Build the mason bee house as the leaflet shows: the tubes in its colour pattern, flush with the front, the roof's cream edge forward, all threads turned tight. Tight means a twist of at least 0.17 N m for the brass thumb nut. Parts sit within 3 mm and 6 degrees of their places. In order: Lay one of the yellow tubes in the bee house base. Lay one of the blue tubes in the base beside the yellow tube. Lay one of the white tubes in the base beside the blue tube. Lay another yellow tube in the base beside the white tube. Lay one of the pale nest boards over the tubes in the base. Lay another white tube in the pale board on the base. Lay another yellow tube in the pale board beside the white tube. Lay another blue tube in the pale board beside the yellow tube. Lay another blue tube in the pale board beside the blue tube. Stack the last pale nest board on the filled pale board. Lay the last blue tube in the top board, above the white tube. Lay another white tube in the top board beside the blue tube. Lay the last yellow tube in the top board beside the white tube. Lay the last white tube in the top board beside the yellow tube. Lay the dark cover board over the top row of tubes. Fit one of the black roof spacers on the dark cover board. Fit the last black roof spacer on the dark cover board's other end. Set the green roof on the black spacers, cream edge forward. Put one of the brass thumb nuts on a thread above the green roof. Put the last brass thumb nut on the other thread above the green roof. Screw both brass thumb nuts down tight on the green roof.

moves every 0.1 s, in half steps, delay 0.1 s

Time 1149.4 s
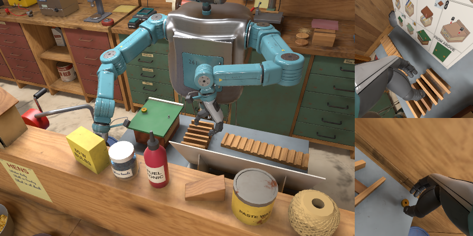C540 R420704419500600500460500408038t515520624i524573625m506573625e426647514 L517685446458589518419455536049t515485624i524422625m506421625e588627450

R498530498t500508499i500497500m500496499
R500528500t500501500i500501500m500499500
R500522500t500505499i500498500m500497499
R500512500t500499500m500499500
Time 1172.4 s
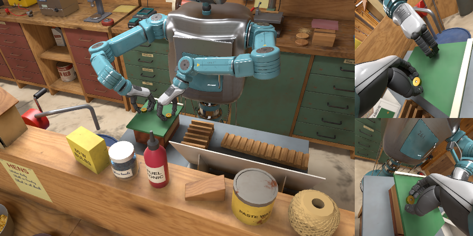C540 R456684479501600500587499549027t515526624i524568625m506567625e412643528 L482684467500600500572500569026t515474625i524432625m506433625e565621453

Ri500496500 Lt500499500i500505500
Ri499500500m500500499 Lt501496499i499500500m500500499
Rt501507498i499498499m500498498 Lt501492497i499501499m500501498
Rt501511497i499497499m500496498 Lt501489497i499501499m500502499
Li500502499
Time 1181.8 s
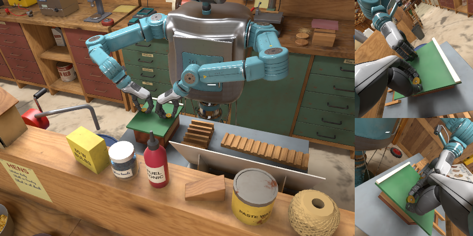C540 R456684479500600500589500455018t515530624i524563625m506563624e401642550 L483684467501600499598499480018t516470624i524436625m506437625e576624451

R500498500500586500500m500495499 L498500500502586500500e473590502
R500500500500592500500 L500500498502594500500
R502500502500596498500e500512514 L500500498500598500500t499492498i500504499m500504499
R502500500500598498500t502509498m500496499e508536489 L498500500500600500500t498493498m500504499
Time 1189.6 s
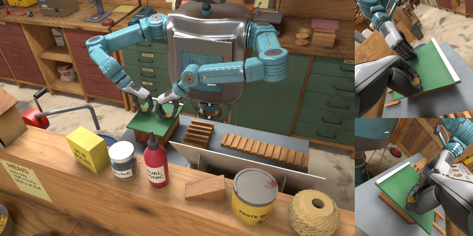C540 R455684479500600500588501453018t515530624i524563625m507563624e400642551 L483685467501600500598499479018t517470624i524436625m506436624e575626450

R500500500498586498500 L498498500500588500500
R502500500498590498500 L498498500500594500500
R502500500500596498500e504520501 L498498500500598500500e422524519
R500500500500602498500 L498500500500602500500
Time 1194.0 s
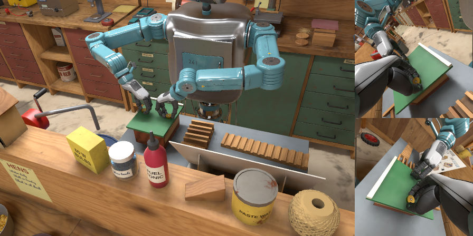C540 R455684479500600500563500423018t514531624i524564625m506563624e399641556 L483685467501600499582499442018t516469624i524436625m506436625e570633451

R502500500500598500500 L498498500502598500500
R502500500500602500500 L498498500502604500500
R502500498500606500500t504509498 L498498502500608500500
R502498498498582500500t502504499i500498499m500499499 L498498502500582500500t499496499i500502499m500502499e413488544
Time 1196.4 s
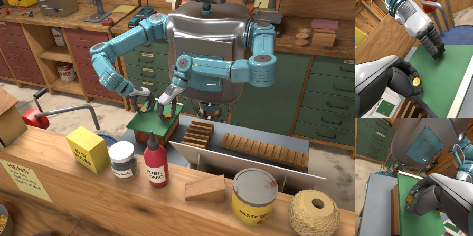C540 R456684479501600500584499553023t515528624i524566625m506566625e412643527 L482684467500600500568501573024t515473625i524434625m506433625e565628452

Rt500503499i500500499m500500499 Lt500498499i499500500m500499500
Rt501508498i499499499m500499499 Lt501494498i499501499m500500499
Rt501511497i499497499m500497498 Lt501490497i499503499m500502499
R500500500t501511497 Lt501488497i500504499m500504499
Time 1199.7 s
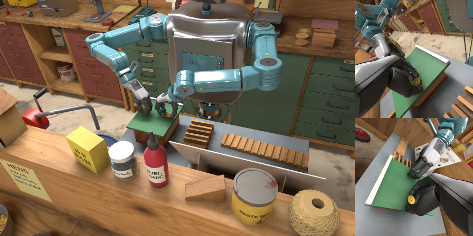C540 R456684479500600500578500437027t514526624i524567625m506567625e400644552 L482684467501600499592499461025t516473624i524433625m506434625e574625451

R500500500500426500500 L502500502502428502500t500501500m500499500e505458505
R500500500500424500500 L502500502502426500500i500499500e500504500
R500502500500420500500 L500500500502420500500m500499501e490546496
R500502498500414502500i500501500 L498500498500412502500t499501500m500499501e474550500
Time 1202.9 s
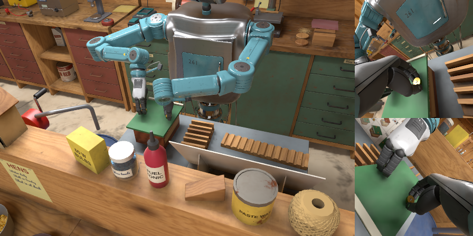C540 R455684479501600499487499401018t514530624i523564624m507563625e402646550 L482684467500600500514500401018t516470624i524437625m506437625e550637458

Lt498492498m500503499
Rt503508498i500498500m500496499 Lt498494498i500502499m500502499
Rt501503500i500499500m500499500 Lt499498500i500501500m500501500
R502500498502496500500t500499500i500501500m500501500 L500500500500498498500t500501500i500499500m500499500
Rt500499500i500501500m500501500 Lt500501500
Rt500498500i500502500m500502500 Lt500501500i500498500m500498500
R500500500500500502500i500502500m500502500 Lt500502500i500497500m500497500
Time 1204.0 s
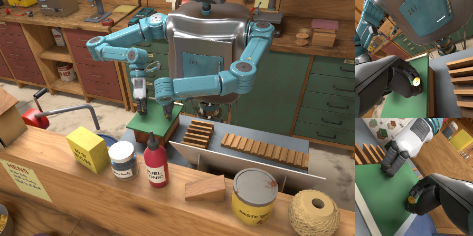C540 R456685479500600500510500401024t514528624i523566625m507566625e400644555 L482685467501600499535499406027t516475624i524433625m506433625e559637454

R498498498500404500500i500501500 L502500500500402502500t499500500e590484475
R498498498498408500500 L500500500502408502500
R498498500498412498500i500501500 L500498500502412502500
R498500500500416500500i500502500 L500498500502416502500
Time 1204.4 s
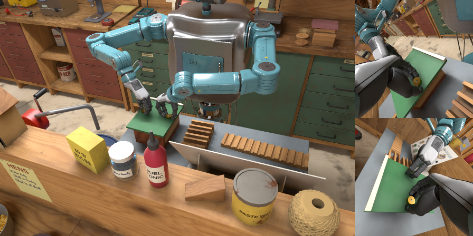C540 R456684479500600500572500430027t515526624i523566625m507568625e400643554 L482685467501600499587499451028t515475624i524432625m506432625e574632450

R500500500500418500500e514502452 L502500500502418502500
R500500500500418500500i500501500 L502500502502420500500e508504499
R500500500500412500500 L500500502500412500500e492550501
R500502498500404502500t500501500m500499500 L498502498500402500500t500498500m500501500
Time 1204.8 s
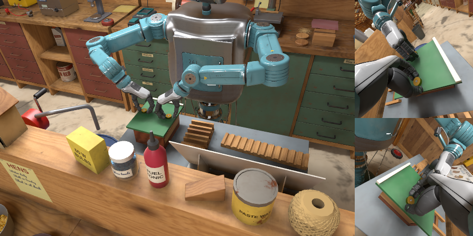C540 R456684479500600500599500485027t515526624i523568625m507568625e404645542 L483685467501600500600499510028t515475624i524432625m506432625e576633450

R500500498500428502500t500505500i500496500m500495500 L498498498500426502500t500494500i500504500m500505500
hold
R500502502t500505500m500495500 L500500500t500495500i500504500m500505500
R502502500500500500500t500499500i500496500m500495500 Lt500501500i500504500m500505500
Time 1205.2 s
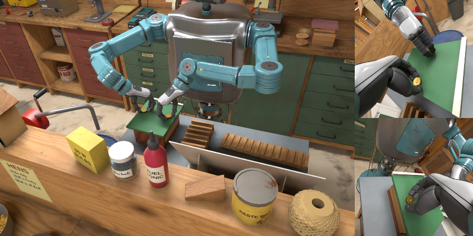C540 R456684479500600500597500525021t515528625i524565625m507564625e408645534 L483684467500600500587500549021t515471625i524435625m506436625e572634451

Rm499500500 Lt501497499i499500500m500501500
Ri500496501m500501500 Lt501486496i499505499m500504498
R500500500500516500500i500496500 L500500500500514500500t503476492i498509497m499508496
R498500500500536500500t501510498i500498499m500495499 L500500500500536500500t503471489i498512496m499512494
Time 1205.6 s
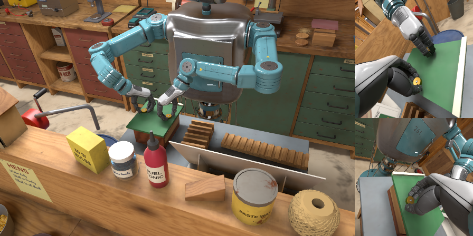C540 R456684479500600500598500521022t515526625i524561626m506564626e408645535 L483685467500600500589500545017t515469624i524436625m506438625e573634451

R498500500500548500500t502520495i499494497m500490497 L498500500500548500500t503473490i498512496
R500500500500552500500t503527491i498491496m499487495 L498500500500552500500i498513496
R500500500500552500500t503520494i498492497m499491496 L498498500500552500500
R500500502500550500500t503521493i498491497m499491496 L498498500500552502500m500510496
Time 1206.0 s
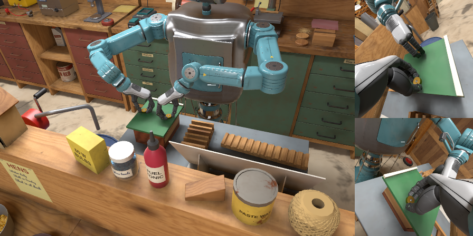C540 R456684479500600500599500484017t514529624i524561625m506561625e404645544 L483685467501600500599499510016t516469624i523436625m505439624e577635450

R502498502498536498500t503522493i498490497m500490496 L498500500500536502500
R502498500500516498500t503519494i499491497m500491496e493492515 L500500500500516500500
Rt504522492i499490496m500490495
Rt504525491i498489496m500489495
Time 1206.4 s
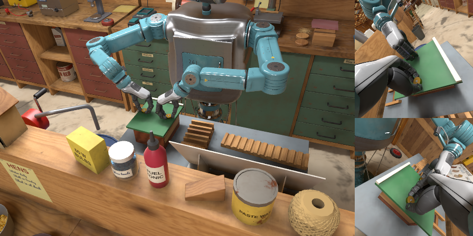C540 R456684479500600500595500468017t514529624i524561625m506561625e402644547 L483685467500600499600500493016t516469624i524436625m505439625e577635450

Rt504527490i498488496m500488495 Lt500474490
R500500500500516500500 L500500502500516500500
R500500500500538500500 L500500502500540500500
R502500502500552500500t504526491i497489496 L500500502500554500500
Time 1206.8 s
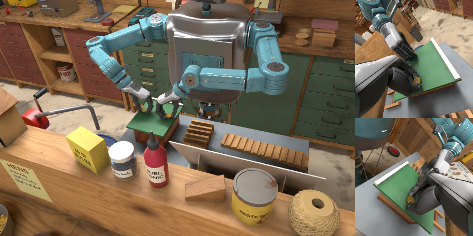C540 R456684479500600500589500455016t514530624i525561625m507561625e401644550 L483685467500600499598500480016t516468624i524436625m505439625e577636450

R502500502500556500500t504520494i497492497m499491496 L500500502500556500500
R502498502500540500500t505522492i497491496m499490495 L500500502500540500500
Rt505525491i498489496m499488495 L500500502500518500500
Rt505527490i498488495m499488494
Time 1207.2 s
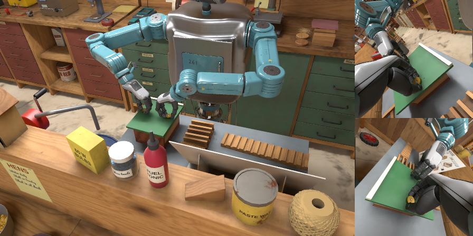C540 R456684479500600500574500432017t515529624i523561625m507561625e400643554 L482685467500600500589500454016t516468624i523436625m505439625e574639451

hold
hold
R502498500500516500500 L500500500500516500500
R502498500500540500500 L500500500500540500500t499474490
R500498500500554500500 L500500500500554500500
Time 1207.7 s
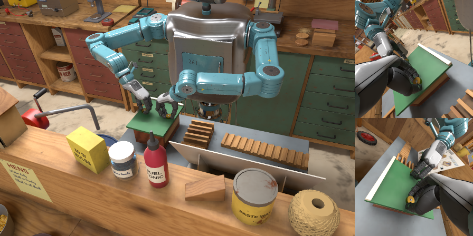C540 R456685479500600500568500426016t515529624i523561625m506560625e399642556 L482685467500600500584500446016t516468624i523436625m505439625e571640451

R500500500500556500500 L500500502500556500500
R500500500498540500500 L500500502500540500500e468496507
R502498500498518500500
hold
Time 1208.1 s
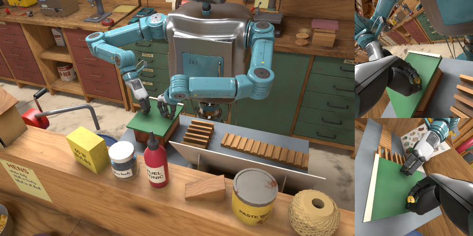C540 R456685479500600500540500408016t515530624i523561625m506560625e399643557 L482685467500600500562500422016t515468624i523436625m505439625e565640453

Rt504523492i498489497m499490496
R500498500500500500500t504526490i498488496m499488495 L502498500500502500500
R500500500500516500500 L502500500500518500500
R500500498500538500500e502496488 L500500500498540500500
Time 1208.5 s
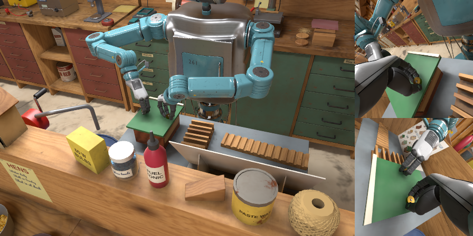C540 R456685479500600500538500407016t515530624i524561625m506560625e399643557 L482685467500600500561500421016t515468624i523436625m505439625e564640453

R500500498500552500500t503523492i498489496m500490495 L500500500498552498500
R500498498500556500500t504526491i498488496m500489495 L502500500500556498500
R500498498500540500500t504526490i498488495 L502500500500540500500
R500498498500518500500 L502500500500518500500
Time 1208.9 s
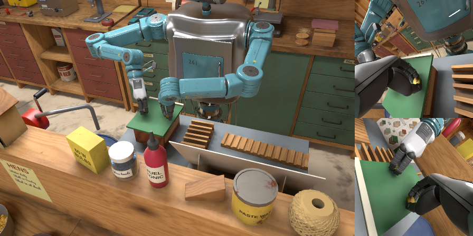C540 R456685479500600500503500400016t514529624i524561625m506560625e400643552 L482685467500600500529500404016t515468624i523436625m505439625e554640457

Lt498475490i499514495
hold
Rt504524491i498489496 Lt498477491i498512496m500509496
Rt502511497i499495499m500495498 Lt499489497i498505499m500504499
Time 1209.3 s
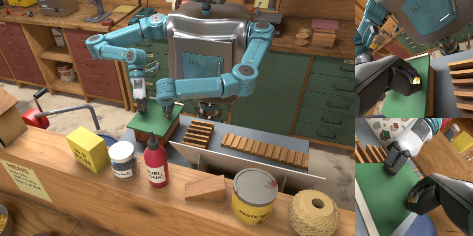C540 R456685479501600500499500400016t514529624i524561625m506560625e401644552 L482685467500600500525500403016t515468624i525437625m505439625e553640457

R500498500500498500500t500499500i500501500m500501500 Lt501500500i499499500m500499500
Rt500499500 L502500500498498500500t500501500i500499500
R500500500t500499500i500502500m500502500 Lt500501500i500498500m500498500
Rt500499500i500502500m500502500 L502500500500500500500t499502500i500498500m500498500
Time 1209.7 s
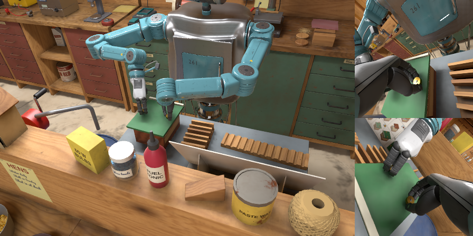C540 R456684479501600500500500400020t514527624i524563625m506562625e400643552 L482685467500600499526499403020t516470625i524435626m505437625e554640457

Rt500497500i500504500m500504500 Lt500503500i500496500m500496500
Rt501497500i500505500m500505500 L500500500t500504500
Rt501498500i500503500 Li500499500
Rt501500500i500502500 Lm501498500
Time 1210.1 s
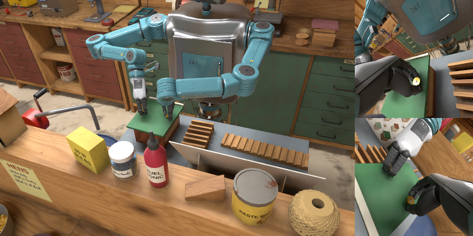C540 R456684479501600500500500400027t514524624i524567625m506567625e401643552 L483685467500600500526500403027t515474625i524431626m505433625e554640457

Rm500501500
hold
R502500500
R502500502500496500500 L502500500500496500500
R502500502500470502500 L502500500500470500500
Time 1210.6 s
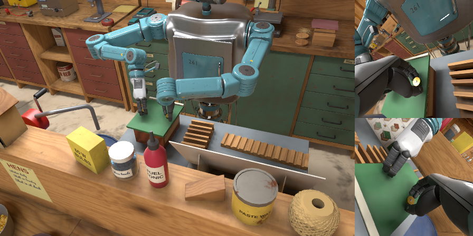C540 R456684479500600500501500400028t515525624i524568625m506568625e400643552 L483685467500600500527500404028t515475625i524432626m506432625e554640457

R502500502500436500500 L500500500500436500500e563504478
R500498500500416500500 L500498500500416500500
R498498500498410500500 L502498500500410502500e579488477
R498500500498410500500 L500500500500408502500
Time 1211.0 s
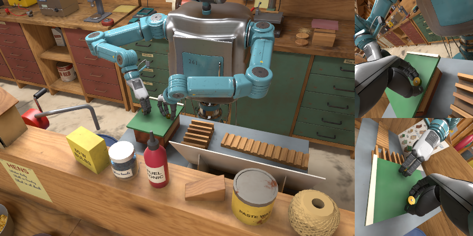C540 R456684480500600500553500415028t515525624i524568625m506568625e399641556 L483684467501600499573499432028t515475625i524432626m506432625e569640452

R498500498500410500500 L500500500502408502500
R500500498500410500500 L500498500502410502500
R502500500500410500500t500501500i500501501m500499500 L502500500502414502500t500499500i500501500e521488497
R502502500500434500500t500505500i500497501m500495500 L500500502502436502500t500494500i500505500m500505500
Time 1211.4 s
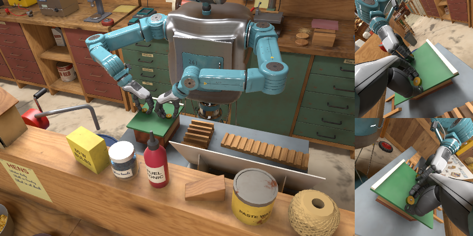C540 R456684479500600500594500466028t515525624i524568625m506568625e402643548 L483685467500600499600500491028t515475625i524432626m506432625e577635450

R500504500i500496500 L498504500
Rt500505500i500494500m500495500 Lt500494500i500506500
Rt500499500i500494500m500495500 Lt500500499i500501500m500505500
Ri500495500m500499500 Lm500505500
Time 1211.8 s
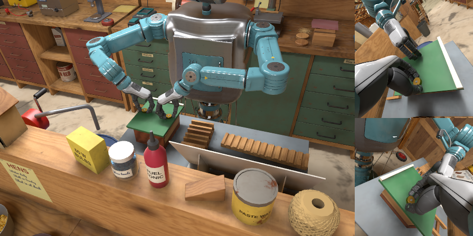C540 R456685479500600500598500478020t514528625i524563626m506563626e403644545 L483685467500600500600500504020t515471625i524436626m506437625e577635450

Ri500494500 Lt500492498i499505499m500502499
R500502500500512500500t501509498i499497498m500497498 L502504500500510498500t501481495i499510497m500505497
R498502500500528500500t502519495i498492497m500491497 L502502500500528498500t502472491i498514496m500510495
R498502500500538500500t503528491i497488495m499487495 L500502500500540500500t503472490i498515495m500512495
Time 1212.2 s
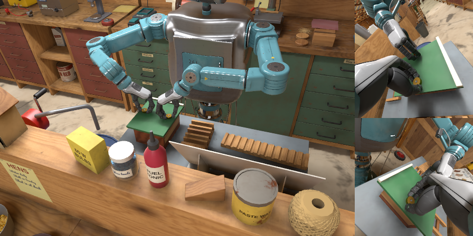C540 R456685479500600500595500469018t514528624i524561625m507562625e402644547 L483685467500600500600500495017t516469624i524437626m506438625e577635450

R500502500500542500500t504525492m499488495 L500502500500542500500
R500502500500532500500t505525491m499487494 L500502502500532500500
Rt506526490i498487495 Lt500474490
L500502502500506500500i497516494m499510495
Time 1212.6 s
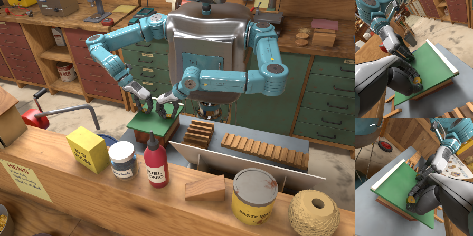C540 R456685479500600500586500449016t513530624i524560625m506561625e401643551 L483685467500600499597500474016t518469624i524437626m506439625e577637450

hold
hold
R500502500500504500500 L500502502500504498500
R500502500500522500500 L500502502500522498500
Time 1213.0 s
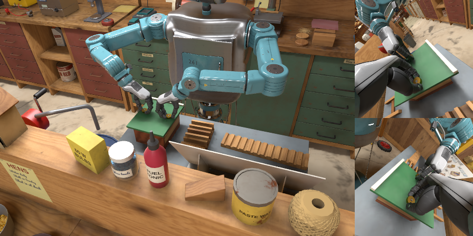C540 R456685479500600500586500448016t514530624i524560625m506561625e400643552 L483685467500600500596500472016t517469624i524437626m506439625e576637450

R500500500500538500500e492488523 L500502502500540500500
R500500500498530500500 L502502502500532500500
Lt499473490i498515495
R500500500500502500500
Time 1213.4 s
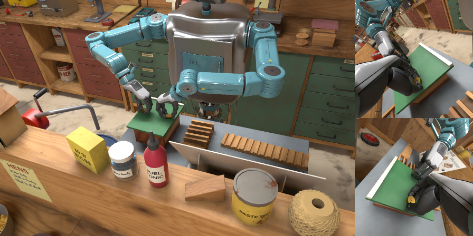C540 R456685479500600499575500433016t513530624i524560625m506561625e400641555 L483685467500600499589500455016t517469624i524437626m505439624e574639451

hold
R500500500500504500500 L500502502500504500500
R500500500500522500500 L500502502500522500500
R500500500500538500500 L500502502500540500500
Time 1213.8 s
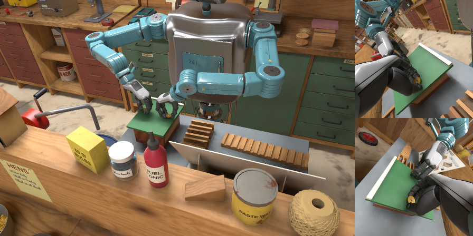C540 R456685479500600500570500429016t513530624i524560625m506561625e399641555 L483685467500600499586500449016t517469624i525437626m505439625e573639451

R500500500500530498500 L500502502500532500500
Lt498474490
R500500500500502500500
hold
